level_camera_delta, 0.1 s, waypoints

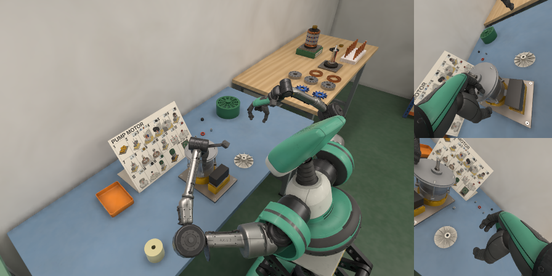R 228 794 1030, 0 100 0, -86 0 52, 47, tips 15 16 124, 24 78 126, 6 78 125, -10 40 66, -21 39 59. L -38 844 800, 1 100 0, 6 0 -100, 22, tips 15 -22 125, 16 -73 126, 6 -44 74, -10 -41 66, -21 -39 60. Base. Camera 1056, -2 66 75, 100 3 0

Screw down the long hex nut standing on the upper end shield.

R499499499500499499500t500500500i500500500m500500500r500500499l500500500 L496500493500500501497t500500500i499508498m500500500r500500500l500500500 B499500500
